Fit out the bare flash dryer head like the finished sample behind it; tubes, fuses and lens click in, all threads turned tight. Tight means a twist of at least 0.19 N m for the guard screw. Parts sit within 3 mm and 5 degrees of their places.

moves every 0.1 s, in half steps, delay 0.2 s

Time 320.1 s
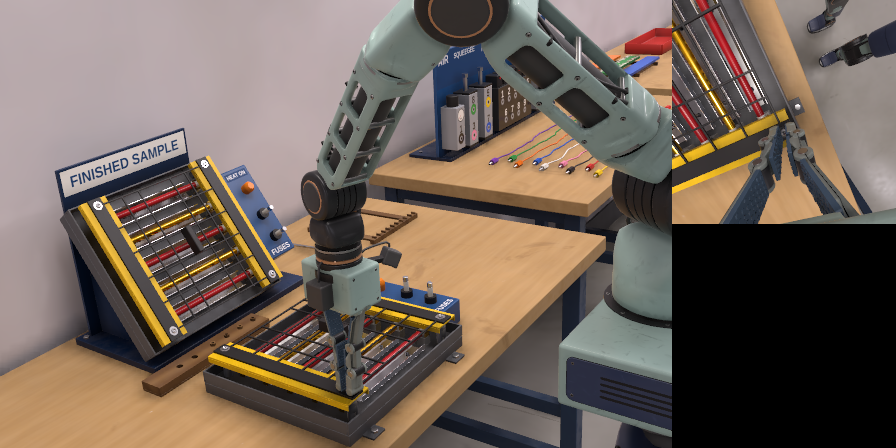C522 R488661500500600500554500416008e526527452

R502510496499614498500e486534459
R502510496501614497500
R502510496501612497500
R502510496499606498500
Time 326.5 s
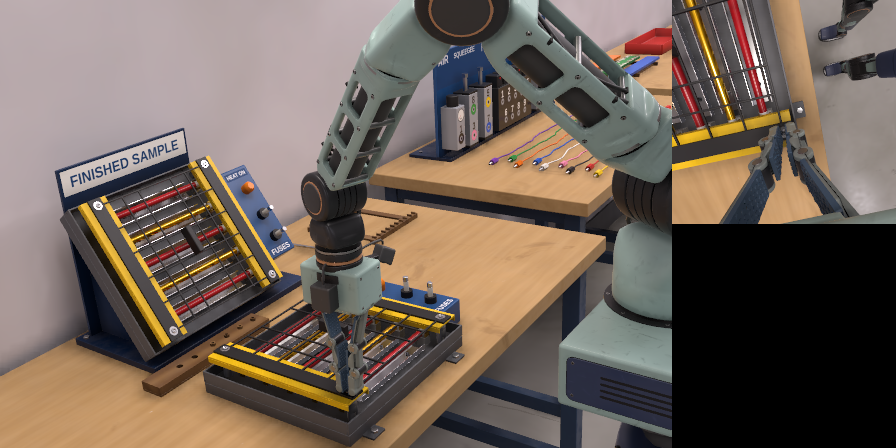C522 R488661500500600500569500428008e526526453

R501510497501612497500e485536453
R501510497499614498500e486538455
R502510496499614498500
R502510496499612498500
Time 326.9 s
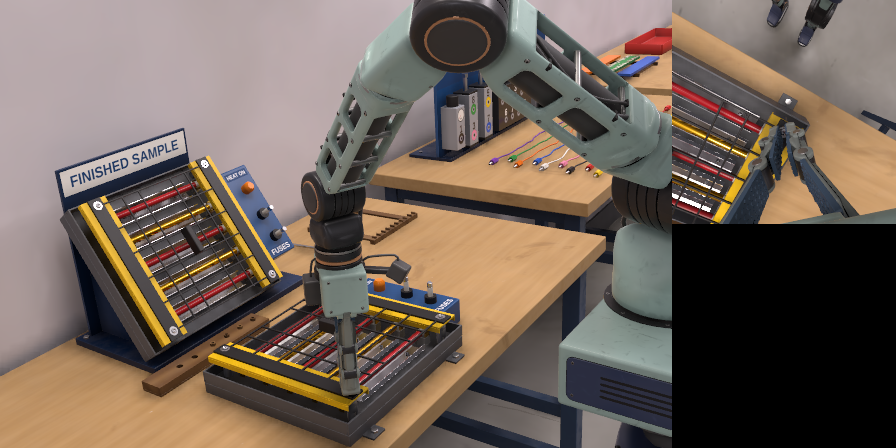C522 R488661500500600500493500400008e524532445

R501510494499604498500
R501510494499568498500
R501510494499526498500
R500510496499506498500
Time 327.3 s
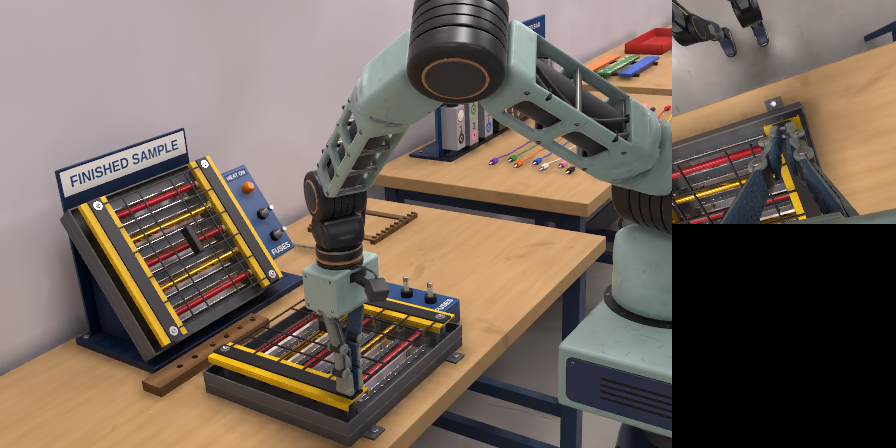C522 R488661500499600500426499433008e523537439

hold
R501508494499500498510
R501502494500494500505
R501494494500480500500
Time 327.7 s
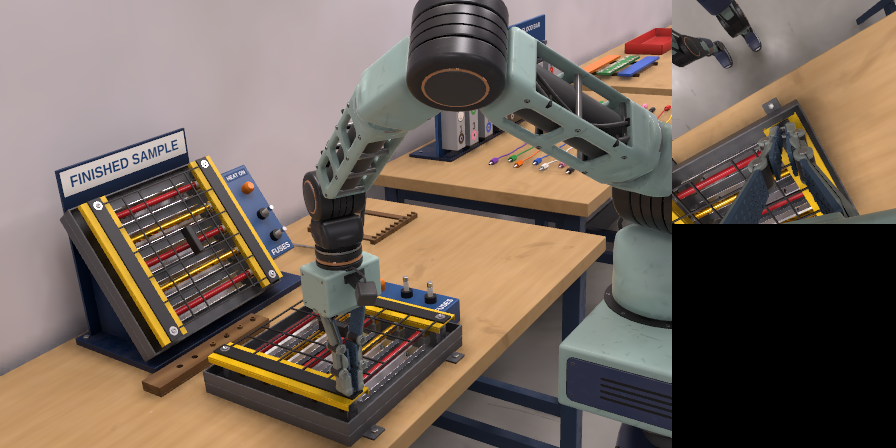C522 R488661500500600500423500436008e523537439

R501494497498446501500e505486511
R498496501498412501500
R498500501500398500500
R497500499501394502500
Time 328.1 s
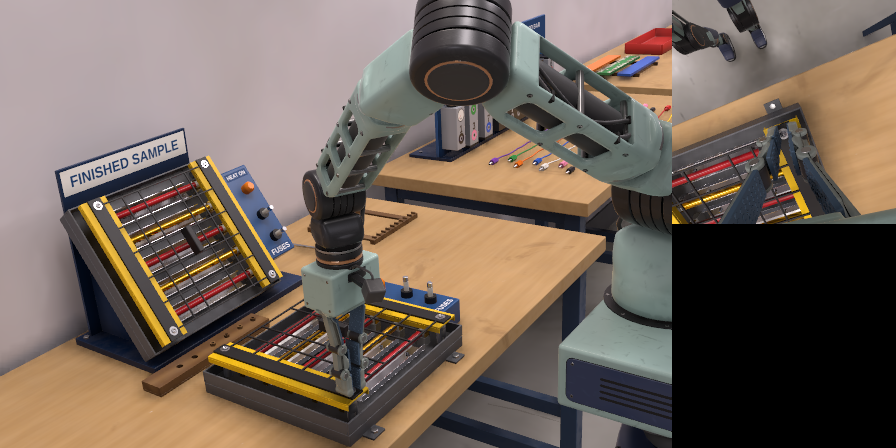C522 R489660499500600500445500416013e524534441

R500498500501392502500
R500498500500392500500
R498500501500394500500e508478535
R498500501499392503500
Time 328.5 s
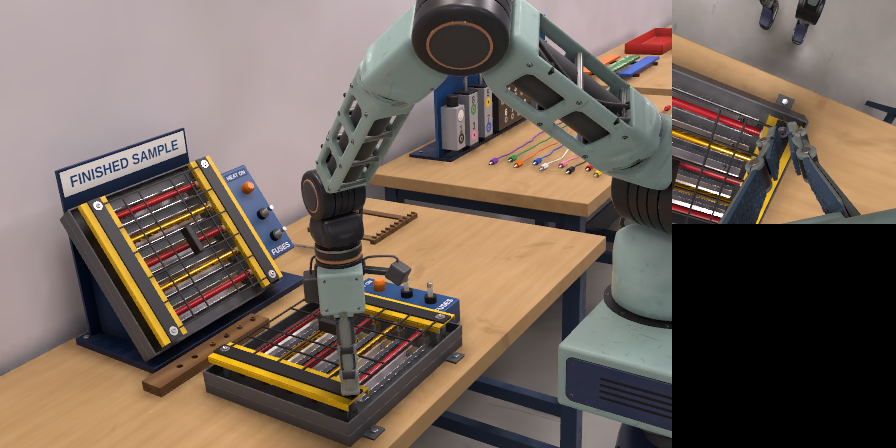C522 R489660500500600500522500402013e526528449

R500500500498394501500
R500500500500392500500
R500500500501392502500e508484532
R500500500501394502500
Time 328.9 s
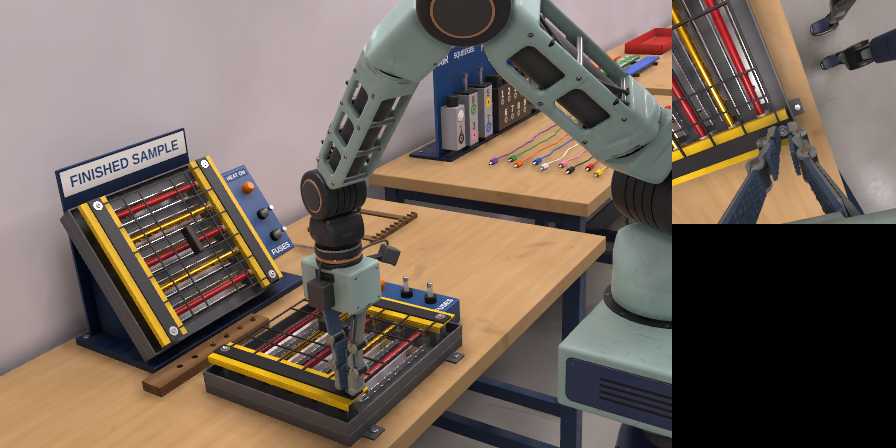C522 R489660500500600500586500449013e528523458

R500500500500394500500
R500500500500392500500
R500500500500394500500
R500500500500390500500
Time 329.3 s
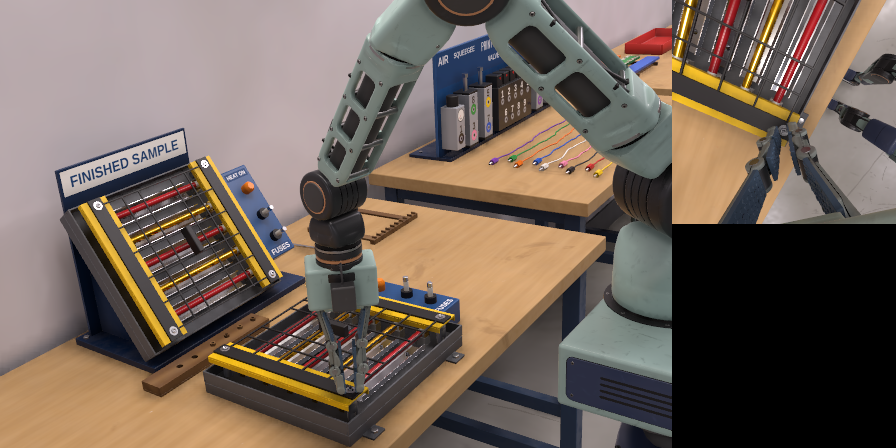C522 R488660500500600500597500526013e530520466

R500500500500394500500
R500500500500394500500
R500500500500394500500
R498500501500394500500
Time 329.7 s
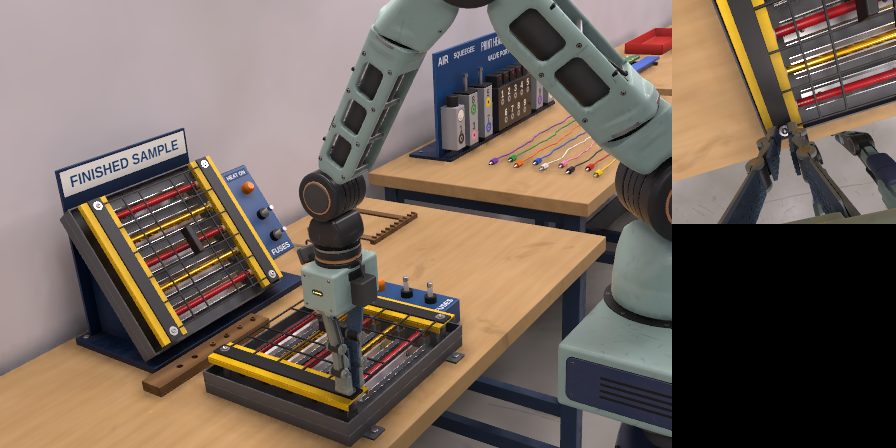C522 R489660499500600500537500593013e533518474

R499500503500392500500
R501500502500392500500e508496532
R502500499500394500500
R499500498500392500500
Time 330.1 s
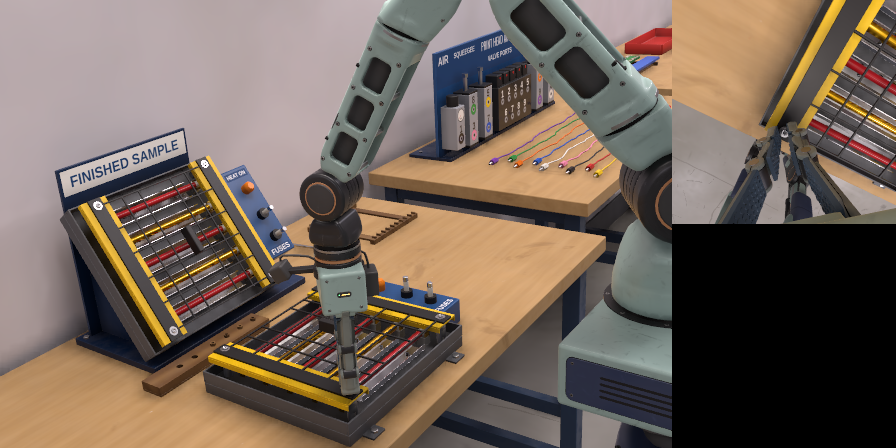C522 R488660500500600500469500595013e534517482

R500500500500394500500
R501500502500392500500
R501500502500392500500
R500502500500400500500e506504529
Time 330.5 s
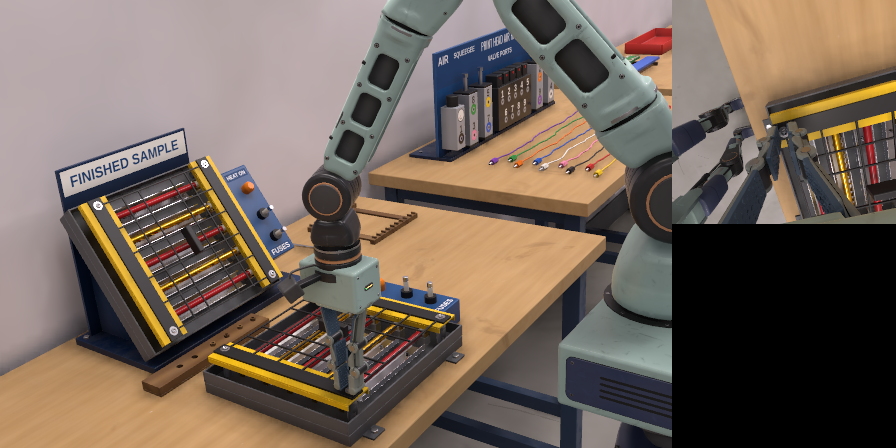C522 R489660499500600500410500543013e536517490

R500508500500432500500
R500514500500472500487
R500512500500534500500
R500510500498584501500
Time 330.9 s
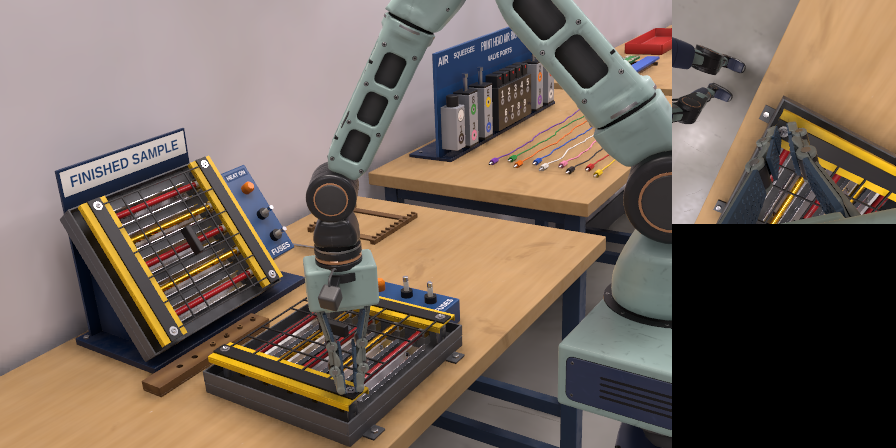C522 R489661500500600500401500483013e537517494

R499510498498608501500
R499510498499612498500
R499510498499616498500e482506455
R499510498500614500500
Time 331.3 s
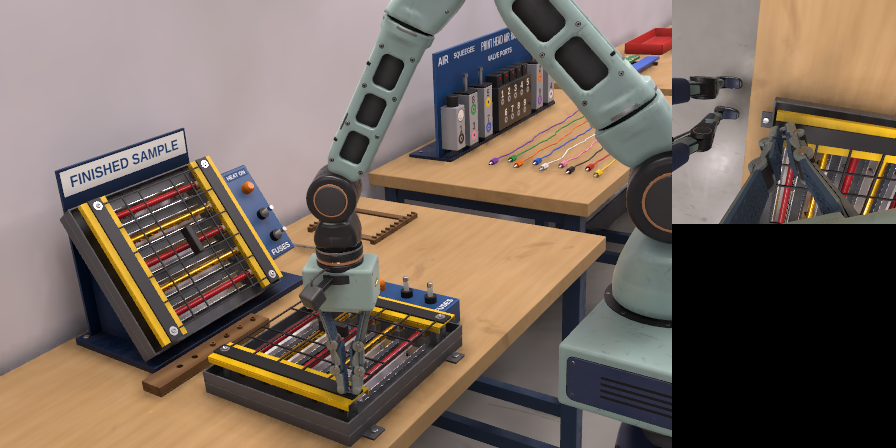C522 R489661500499600500409499541008e535517489

R499510498500612500500
R499510498499614498500
R499510498499614498500
R499510498499614498500
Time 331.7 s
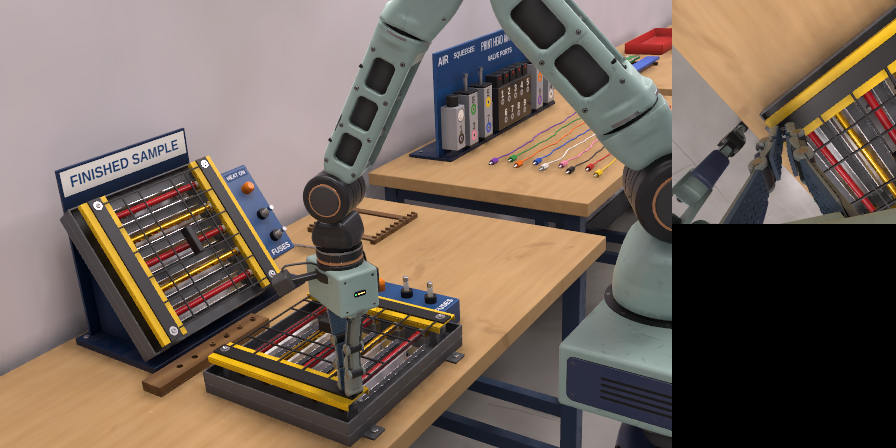C522 R489661500499600500469500595008e533518480

R499510498500612500500
R499510498500612500500
R499510498499614498500e483516454
R499510498499614498500e482518452
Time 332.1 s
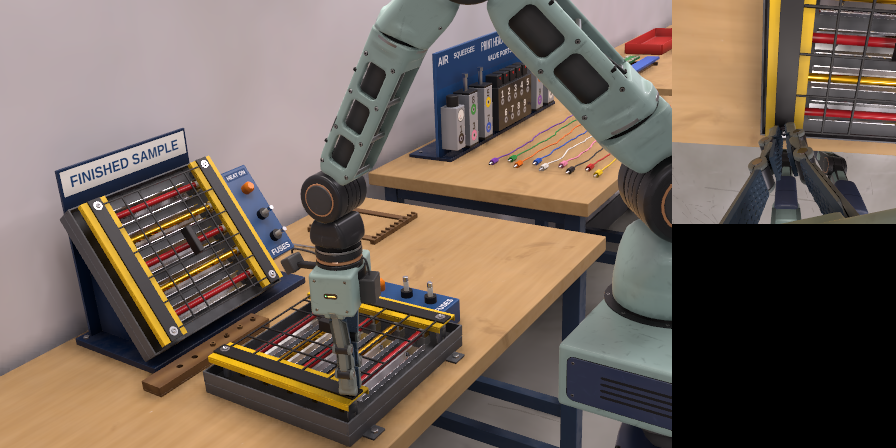C522 R489661500499600500549500587008e531519472

R499510498499616498500
R501510497501614497500
R501510497501614497500
R501510497500612500500
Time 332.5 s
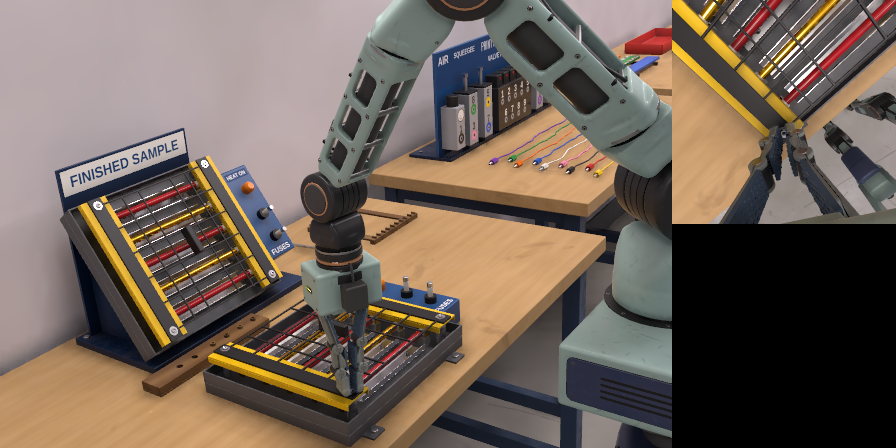C522 R489661500500600500598500522008e529522463

R501510497500614500500
R501510497499614498500e482530452
R501510497499614498500
R501510497501614497500
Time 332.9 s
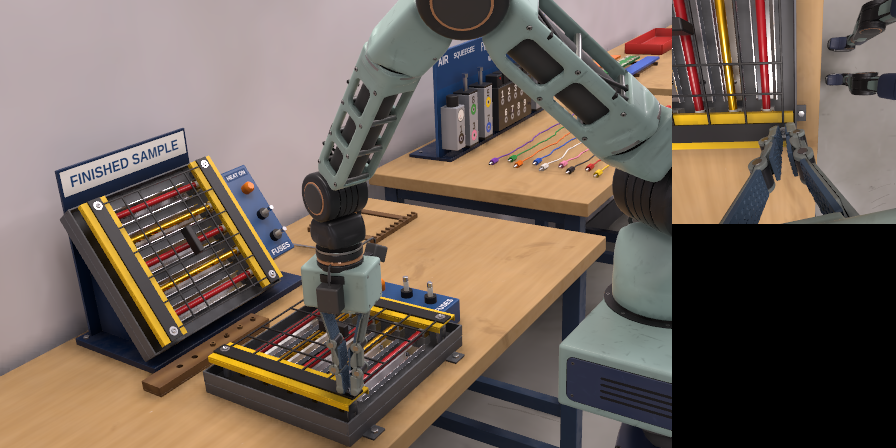C522 R489661500499600500582501443008e527526455

R501510497501612497500
R501510497499612498500
R501510497499612498500e486536459
R501510497499612498500e485538457
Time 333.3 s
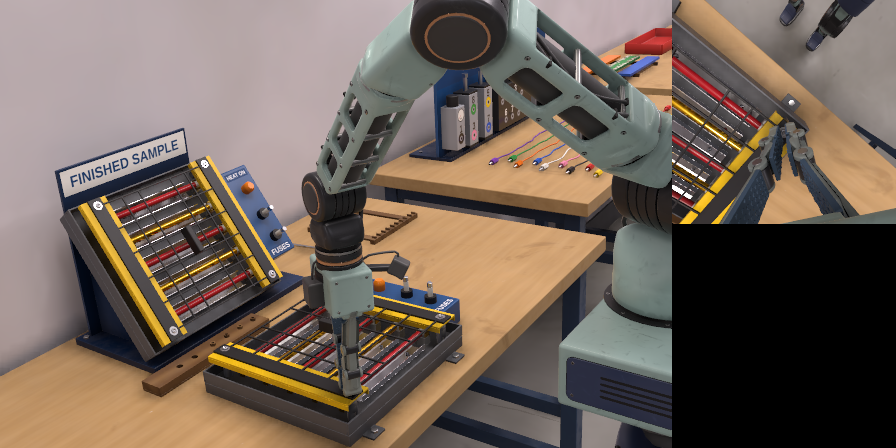C522 R488661500500600500513500401008e525531446

R500510496501614497500e488538461
R500510496501604497500e490534469
R500510496499566498500e493524481
Re495514491
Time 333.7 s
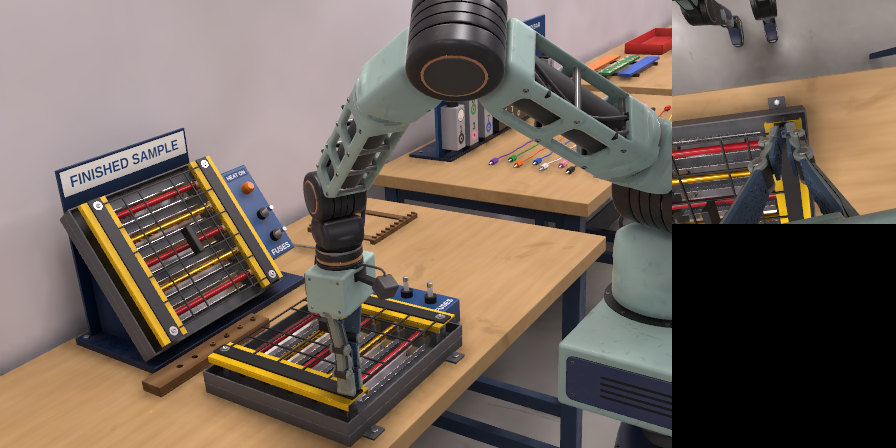C522 R488661500500600500437500423008e523538439

hold
hold
R500502496500494500510
R500494496500480500505
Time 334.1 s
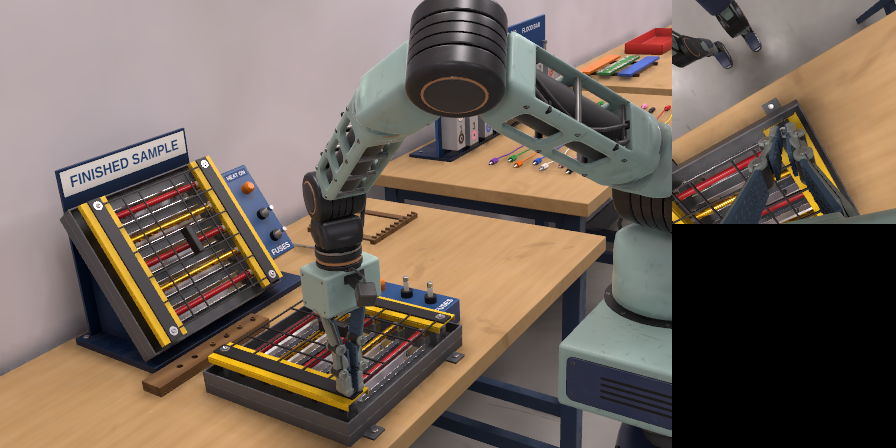C522 R488661500500600500423500436008e522539438

R501494497498446501500
R500496500498412501500
R500498500500394500500e507472531
R497498499501392502500
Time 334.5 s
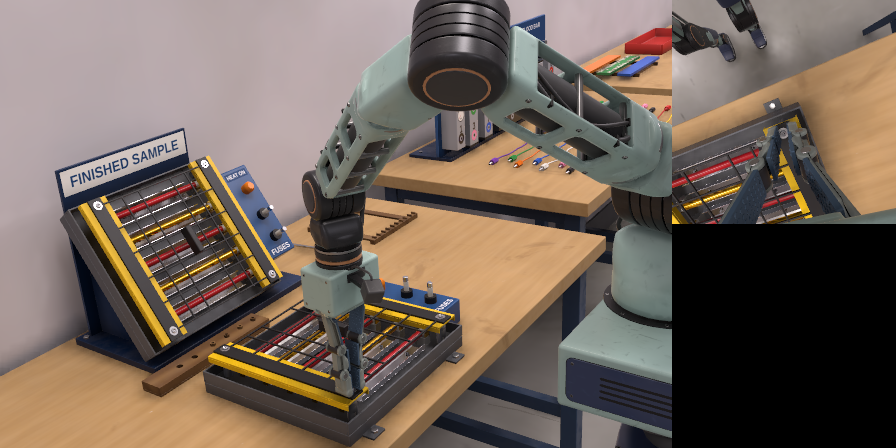C522 R489660499500600500445500417013e524534441

R497500499501392502500
R500500500500390500500e508476535
R500500500500388500500
R500500500498390501500
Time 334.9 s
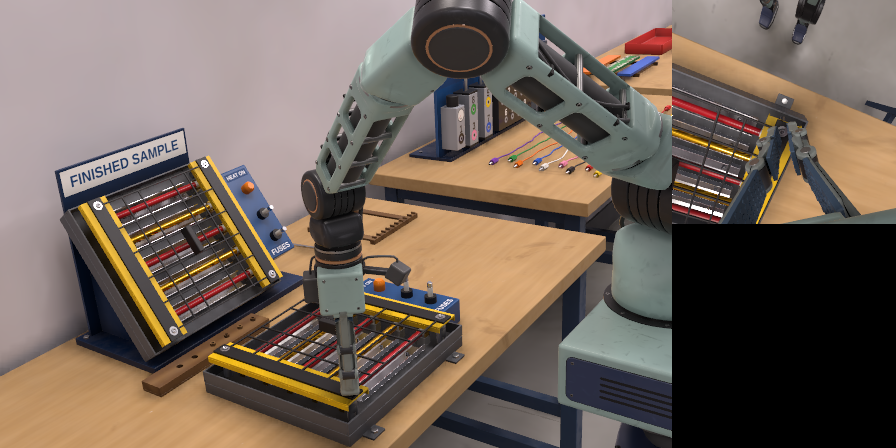C522 R488660499500600500523500403013e526529448

R501500502498392501500
R498500501501392502500e509480534
R499500498501390502500
R502500499500390500500
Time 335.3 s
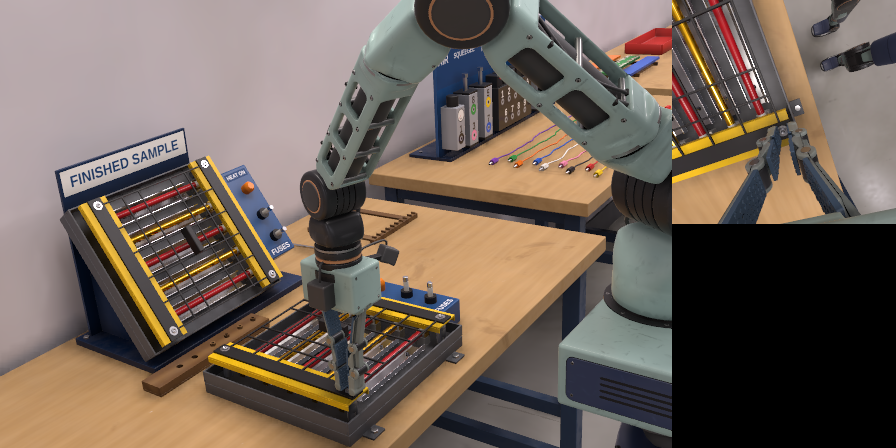C522 R489660500500600500587500451013e528524457

R501500502500390500500
R498500501500390500500
R500500500500390500500
R500500500500390500500
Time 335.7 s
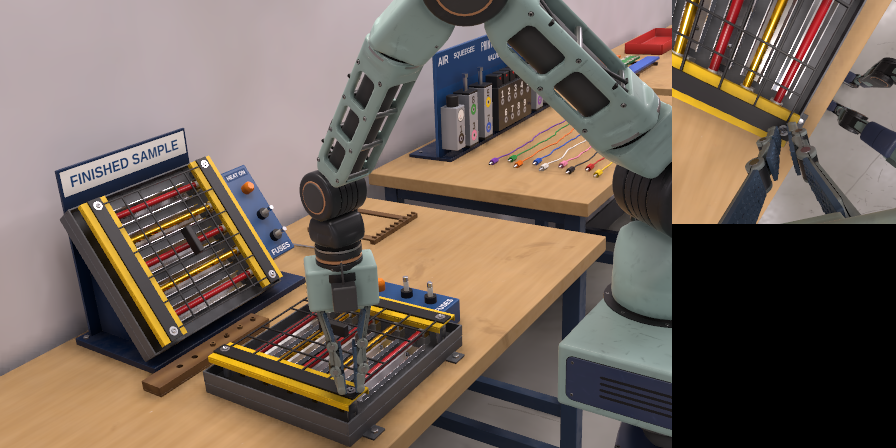C522 R489660500500600500595500530013e530520466

R500500500500392500500e509492534
R498500501498390501500
R500500500498392501500
R501500502501392502500
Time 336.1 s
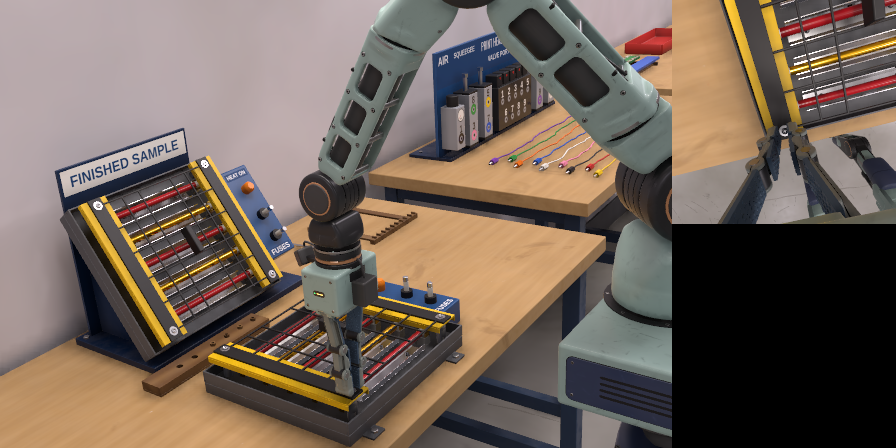C522 R489661499500600500542500591013e532518474

R500500500501390502500
R500502500500396500500e505498527
R498508501500430500500
R500514500500470500487
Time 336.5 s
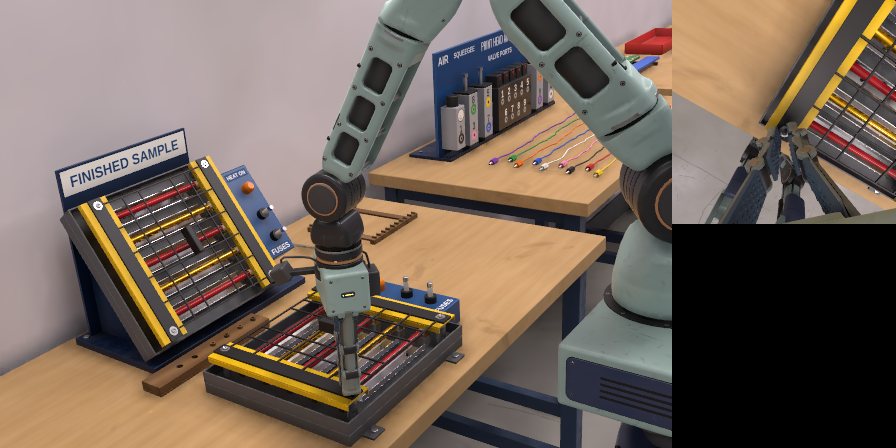C522 R488661499499600500462500593013e534517482

R500510500500530500500
R500510500499580498500
R500510500499602498500
R502510499499606498500
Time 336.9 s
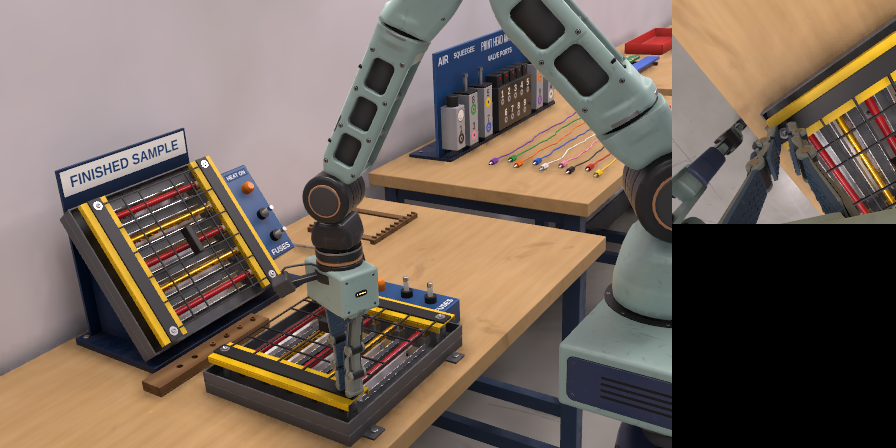C522 R488661499499600500458500591010e533518481

R502510499499608498500
R501510497499608498500
R502510496499608498500
R502510496499606498500e484516456
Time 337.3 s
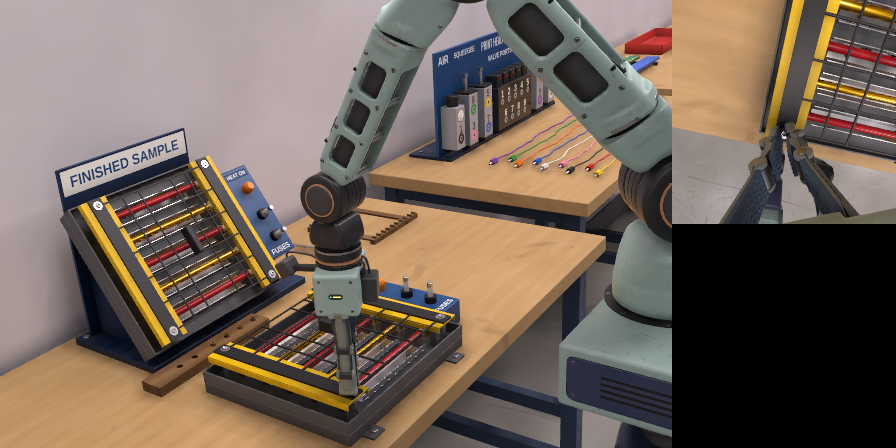C522 R488661500500600500534500594008e531519474

R502510496499606498500
R501510494501606497500
R501510494499606498500
R501510494499608498500
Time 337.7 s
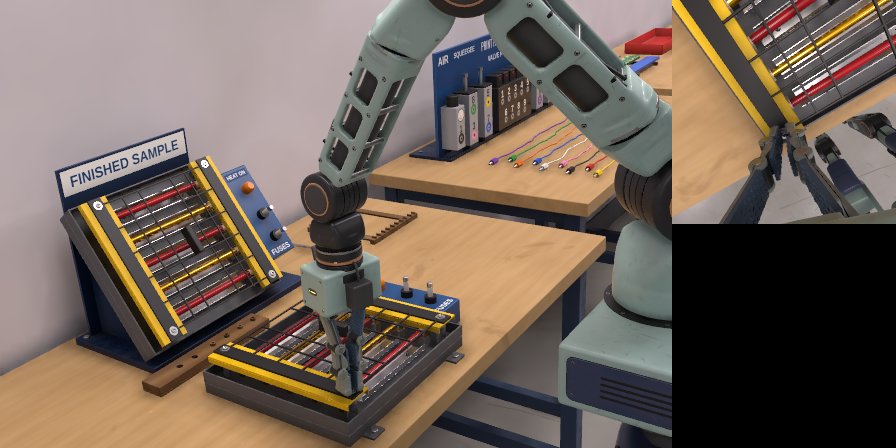C522 R488661500499600500590501543008e529521465

R501510494499606498500
R499510494499606498500
R499510494499606498500e484526456
R499510494499608498500e483530454
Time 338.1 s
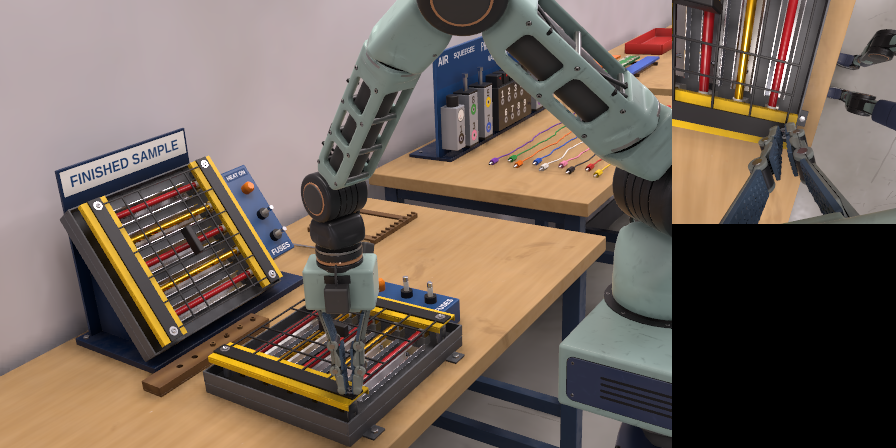C522 R489661500500600500595500467008e527524457

R499510494499606498500e485530457
R499510494499606498500e486530459
R499510494499608498500
R497510495500606500500
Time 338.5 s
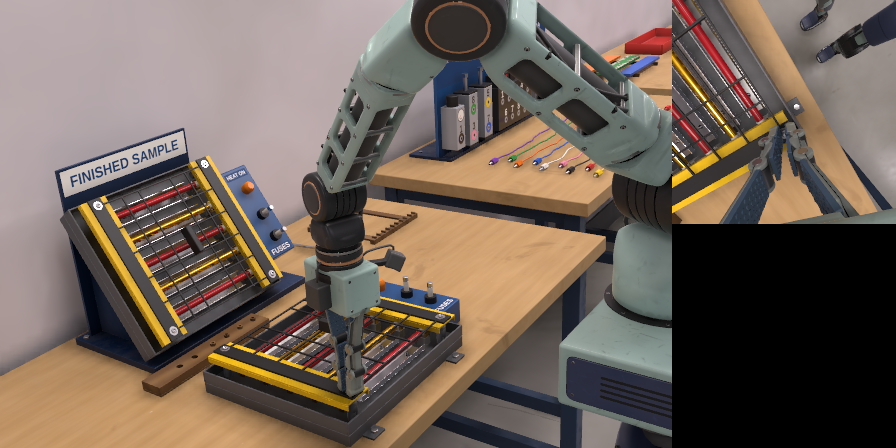C522 R489661500500600500544500410008e525530448

R498510497499608498500
R498510497499606498500e489536462
R500510496499608498500
R500510496501600497500
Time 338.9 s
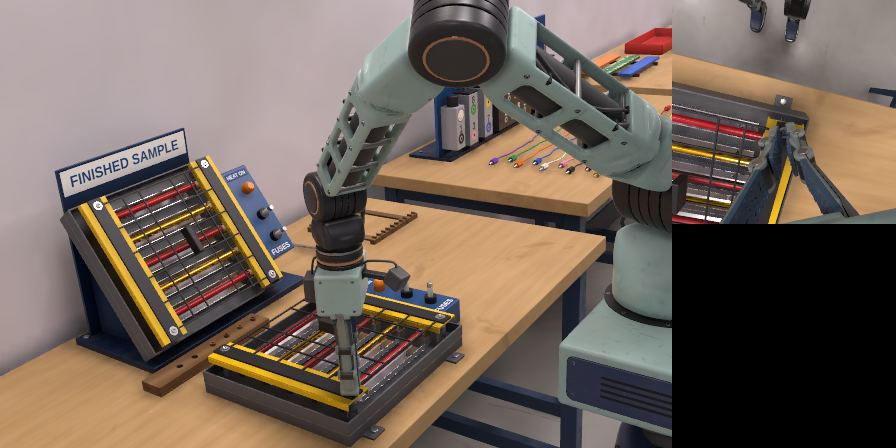C522 R489661500500600500468500405008e523535441

R501510494499564498500
hold
hold
hold
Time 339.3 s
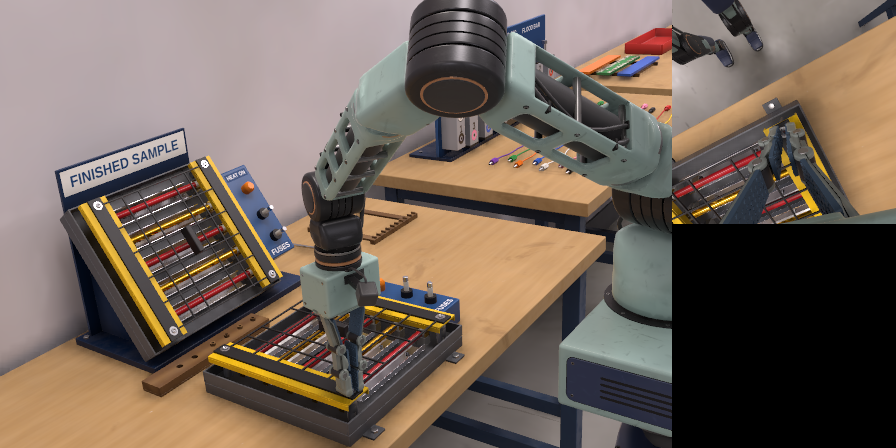C522 R488661500500600500422500437008e522539438

R500506496500502500510
R500498496500502500505
R501484497
R501470506497502499500
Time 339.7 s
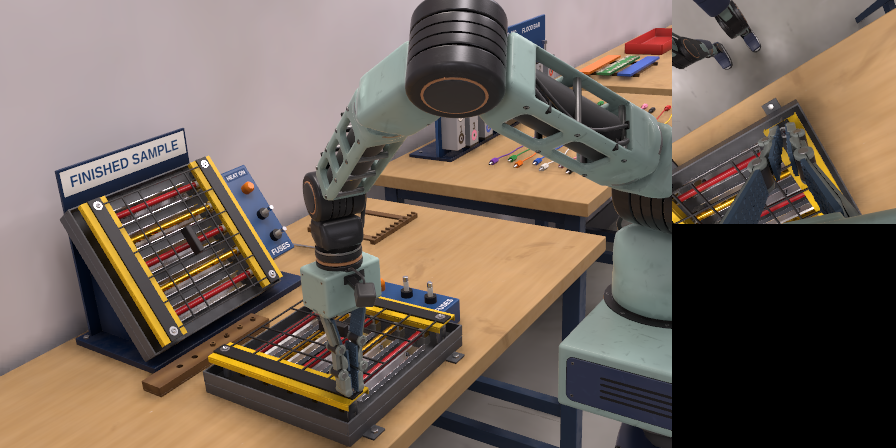C522 R488661500500600500422500438017e523539437

R496462540490496492500
R493464577484490486530
R497470605482488485500e444524603
R502476609485490488500
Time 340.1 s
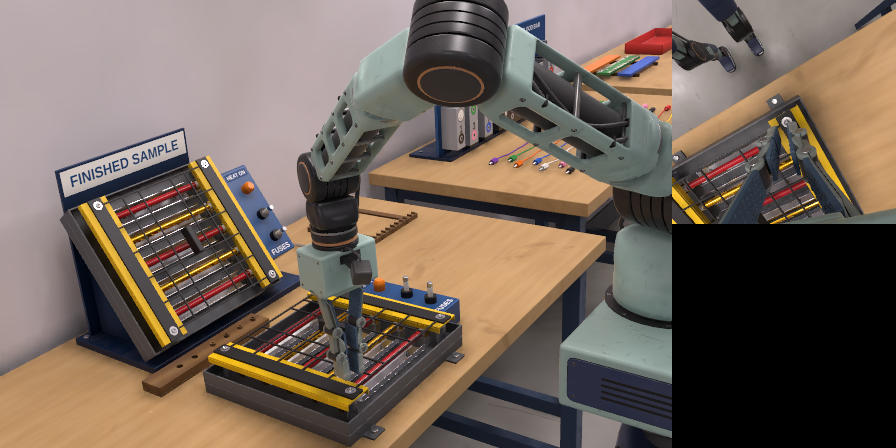C522 R488654508505600494424500435013e520537446

R504480610490490492500
R506486609495488496500
R507494611500490500500
R507498611505490504500
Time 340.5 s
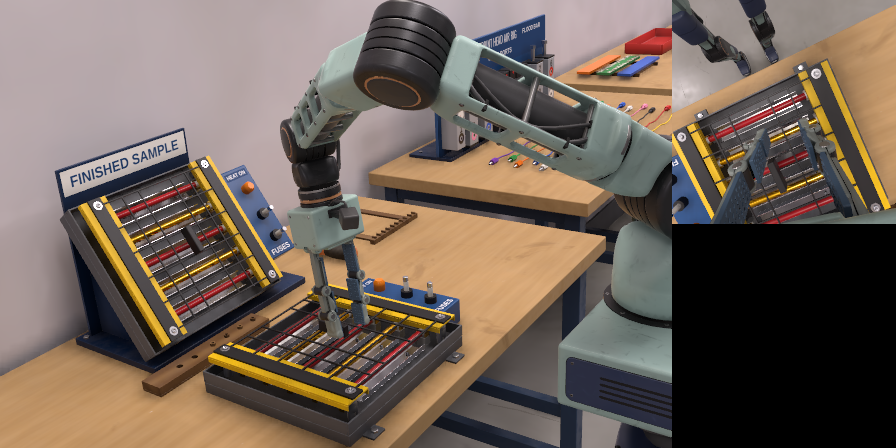C522 R489649532514598487430500429043e511543468

R507502611509492511500
R507506611514494515500e499510559
R505508612516494518500e503508555
R503510611518494522500
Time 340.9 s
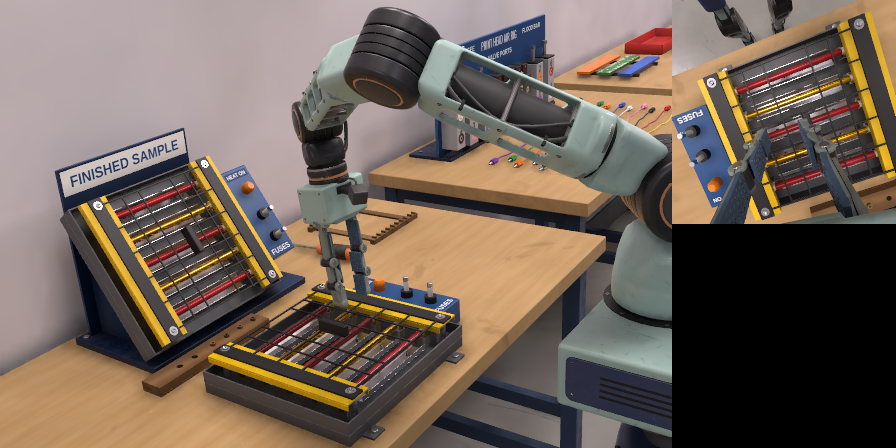C522 R491650556508599492434500425043e510546484

R503514611519496523500
R501514612523496526500
R498516612524496528500
R496518608525498529500e521502560
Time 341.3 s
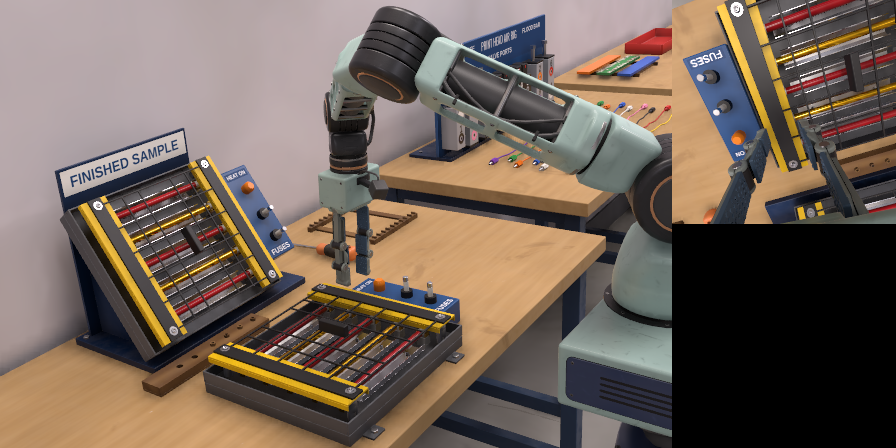C522 R492653584490599508438500421043e512547498

R494518612524498532500e524508565
R492518608524498532500
R493518610527498533500
R490518610527500533500
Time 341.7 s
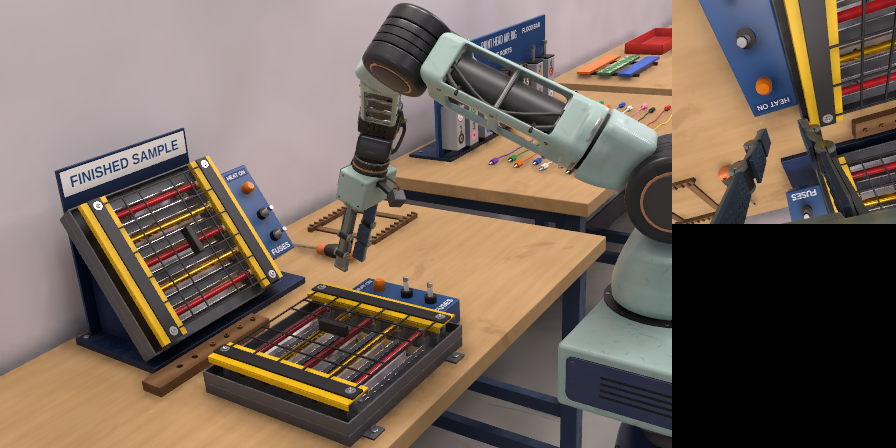C522 R491657605471593521440499420043e518549513

R489516608524500532500
R488516606524500532500e537546576
R487516609525500534500e536562574
R484518608525500534500e540574572
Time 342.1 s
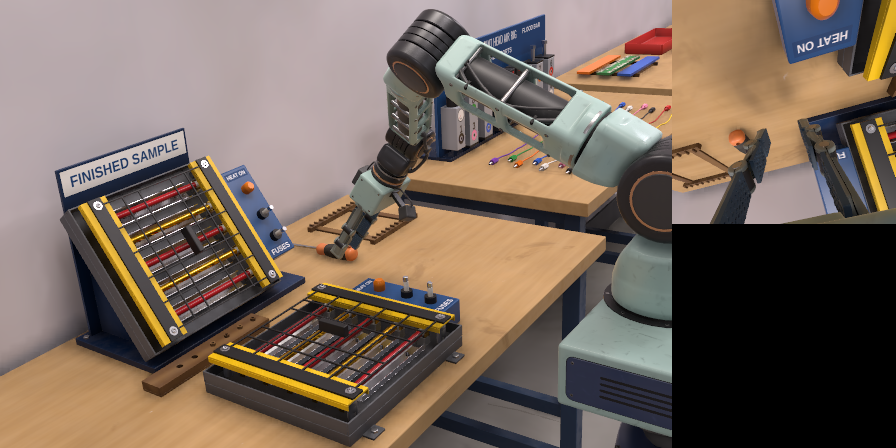C522 R489661628450579536441500420043e526556530

R483516609525502534500e543586570
R481516603523502530500
R485516579517502524500
R489516554513500518500
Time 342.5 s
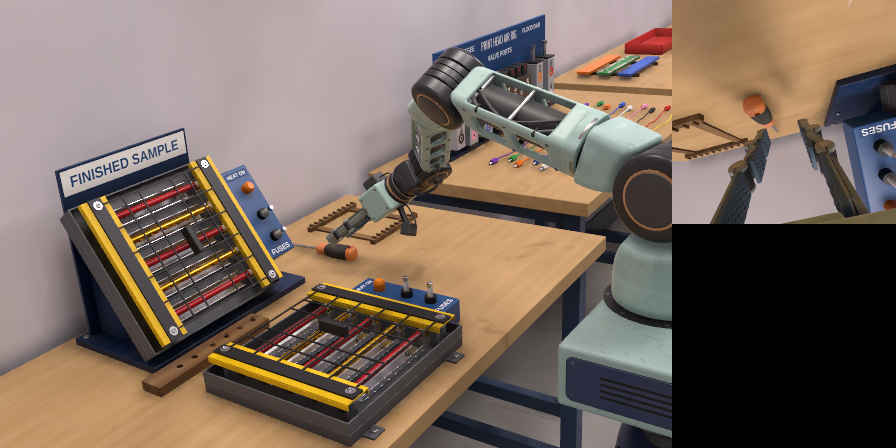C522 R486665651435559548441500419043e536574545

R492508526
R494502506
R496500498501502502500
hold
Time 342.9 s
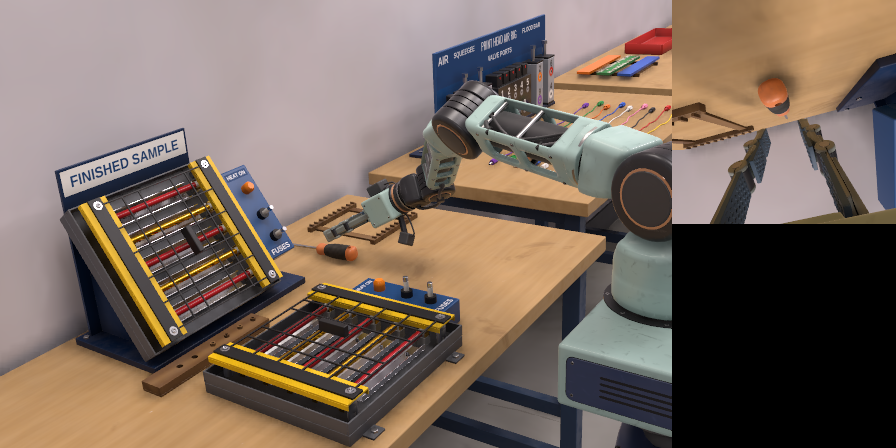C522 R484667659430551551441500419043e541583550

hold
hold
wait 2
R497500499
hold
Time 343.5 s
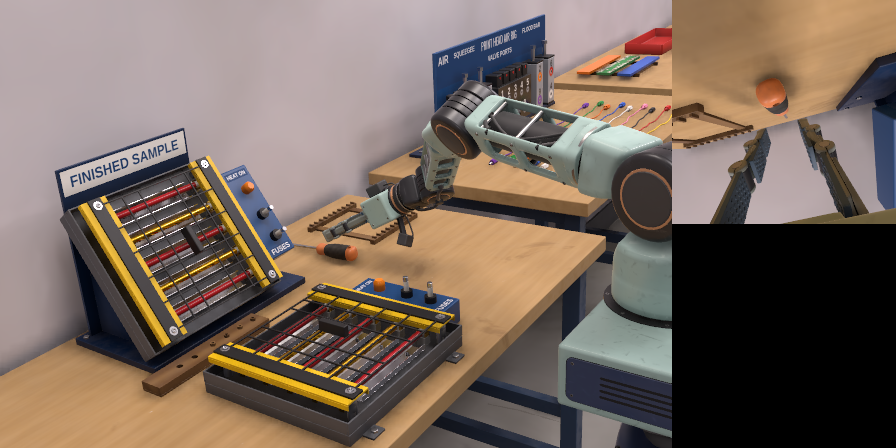C522 R484667659430550552440500420043e541583549

hold
hold
R504520500
R508538498500502500500
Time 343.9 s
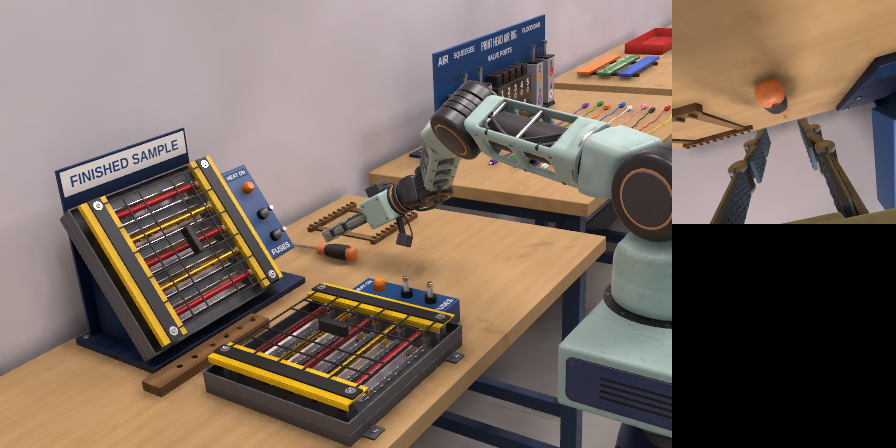C522 R484667658430550552440500420043e540583549

R506546499
R502538499
R502528499
R500518500
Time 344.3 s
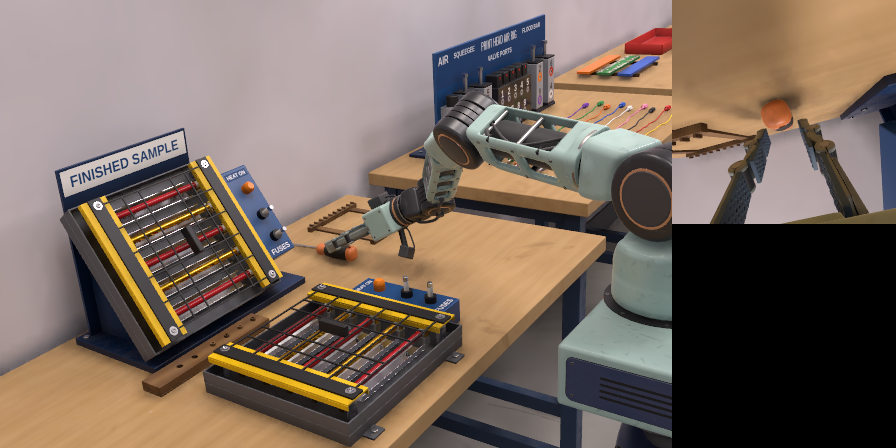C522 R485675658431550552440500420043e542589550

R500508500
hold
R500500500500500500460
R500500500500500500460
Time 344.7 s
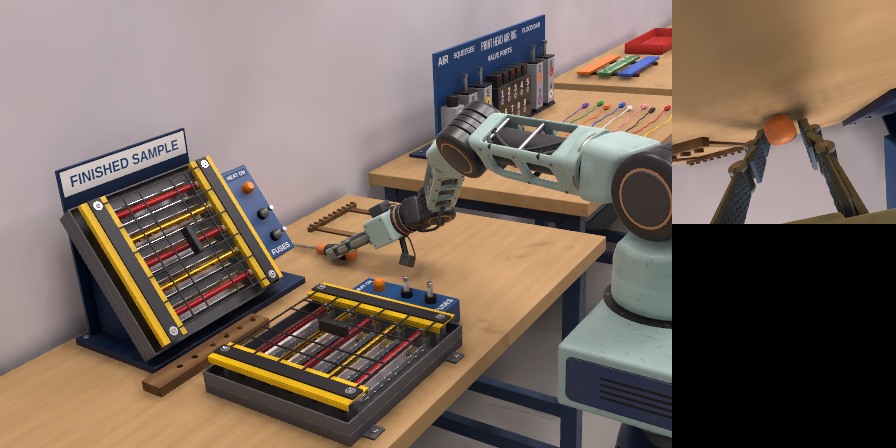C522 R485678658431550552440500420043e542591551

R500500500500500500460
R500500500500500500467
hold
hold
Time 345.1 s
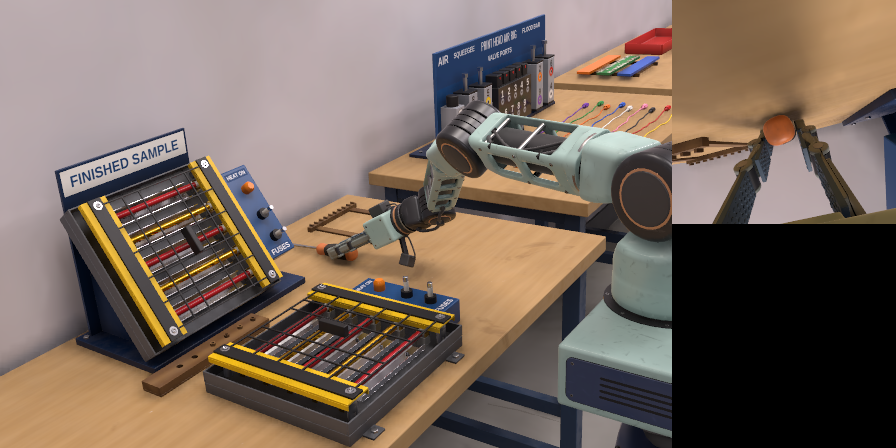C522 R485678658431550552440500420033e542591551

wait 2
R518482491497494495500e493478497
R537462480494486490500
R553442465490480483500
R565438453487476480500
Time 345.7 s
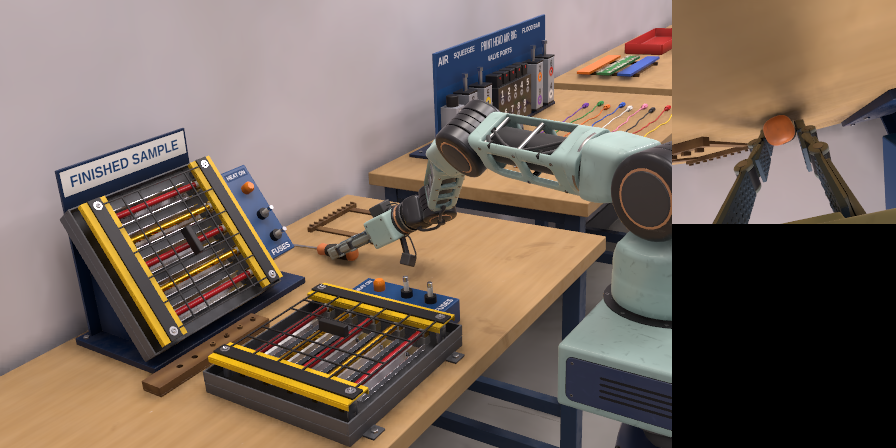C522 R488675657431553549442500418033e542586550

R569430444486472478500e505420492
R567432440488470477500e502432487
R561434439491468477500e502438485
R553436437491468477500e502444485
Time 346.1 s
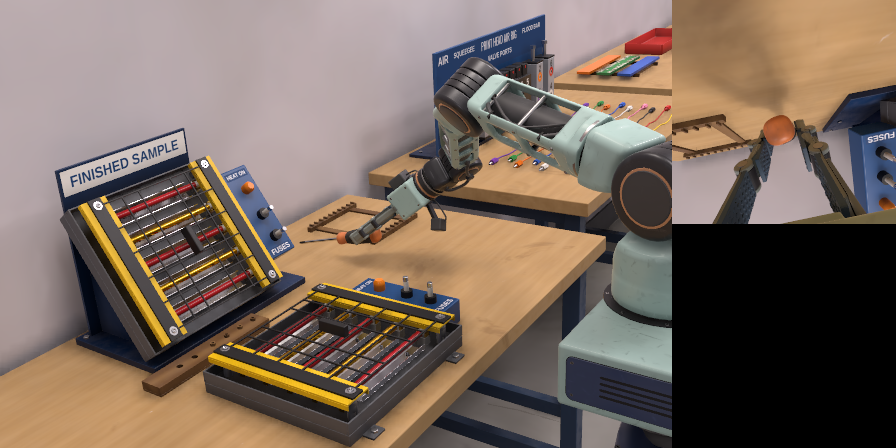C522 R501662646432566532458501409033e542569548

R545436435492466479500e500450481
R537440437496466482500
R529444440497464483500
R520448441497464483500
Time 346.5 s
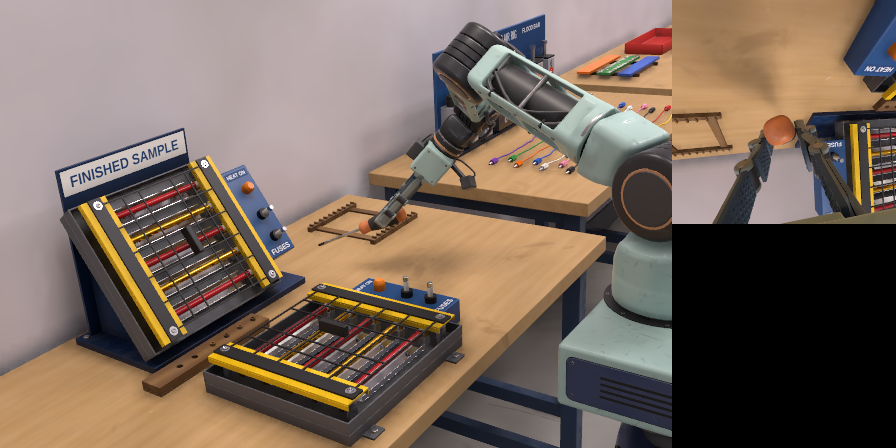C522 R512648633439578513480501402033e542557544

R513454445498462485500
R509458450501462486500
R504462453502462487500
R500466458502464487500e487490487
